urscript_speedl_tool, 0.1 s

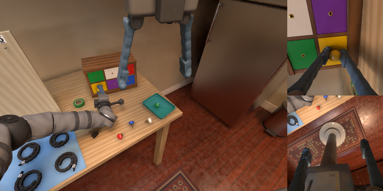R 24 175 238, 0 100 0, 96 0 27, 124. L -260 561 623, -36 12 92, -18 96 -20, 22. Camera 1430, 0 70 71, 100 0 0

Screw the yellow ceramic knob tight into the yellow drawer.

speedl(in_tool([0.000, 0.000, 0.000, 0.00, 0.00, 0.00]), a=5) # right
rq_move(0) # right
speedl(in_tool([0.000, 0.000, 0.000, 0.00, 0.00, 0.00]), a=5) # left
rq_move(178) # left
